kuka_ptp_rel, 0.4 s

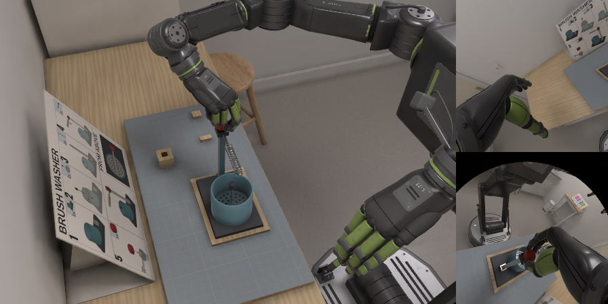R joints 92 41 -81 63 126 -107 -96, 490 -247 260, -3 3 -100, -61 79 4, 20, tips 16 29 124, 24 64 125, 6 65 125, -10 40 64, -21 39 57. L joints 114 54 -75 120 85 -97 64, 422 198 401, 0 0 -100, -100 0 0, 96, tips 15 12 123, 21 -106 124, 4 -106 125, -13 -107 122, -28 -104 102. Torso joints 458. Camera 768 461 1010, -26 -61 -75, -93 38 0

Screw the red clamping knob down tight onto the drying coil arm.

R: PTP_REL {A1 0.06, A2 2.81, A3 -0.24, A4 3.45, A5 0.82, A6 4.83, A7 5.97}
R: GRIP(5.1)
R: SET_thumb({thumb_x 0.1, thumb_y 2.2, thumb_z -0.5})
R: SET_index({index_x -0.6, index_y -3.0, index_z -0.7})
R: SET_middle({middle_x -0.8, middle_y -2.2, middle_z -1.1})
R: SET_ring({ring_x 0.1, ring_y -0.2, ring_z -4.6})
R: SET_little({little_x -0.3, little_y 0.6, little_z -2.5})
L: PTP_REL {A1 0.01, A2 0.01, A3 0.02, A4 0.05, A5 0.01, A6 -0.02, A7 0.04}
